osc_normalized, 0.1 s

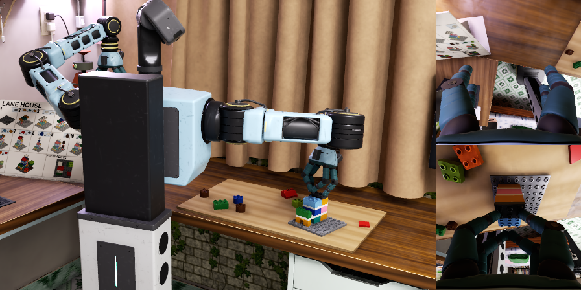R 357 -403 861, -29 14 -94, -45 -89 1, 28, tips 19 -20 130, 19 24 131, -19 5 126, -19 -5 126. L 451 352 1105, 0 0 -100, 0 -100 0, 112, tips 19 66 131, 19 -66 131, -19 -66 131, -19 66 131. Base. Camera -1283 -651 1453, 91 32 -27, 33 -94 1

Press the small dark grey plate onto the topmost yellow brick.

[0.006, -0.001, 0.031, 0.000, 0.000, 0.000, 0.77, 0.000, -0.078, 0.031, 0.000, 0.101, 0.053, 0.000, 0.096, 0.043, 0.000, -0.094, 0.044, 0.000, 0.000, 0.000, 0.000, 0.000, 0.000, -1.00, 0.000, 0.000, 0.000, 0.000, 0.000, 0.000, 0.000, 0.000, 0.000, 0.000, 0.000, 0.000, 0.000, 0.000, 0.000]
